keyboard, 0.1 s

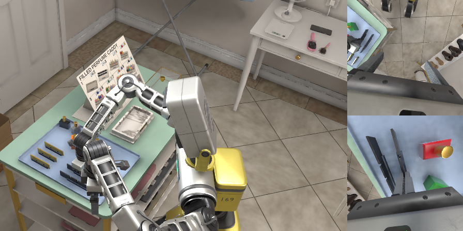R -211 1415 1081, 0 100 0, 48 -1 88, 3. L -116 1100 761, 0 100 0, 4 0 -100, 110. Base. Camera 2207, 8 69 72, 99 -12 0

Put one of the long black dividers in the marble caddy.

R> r15 x3
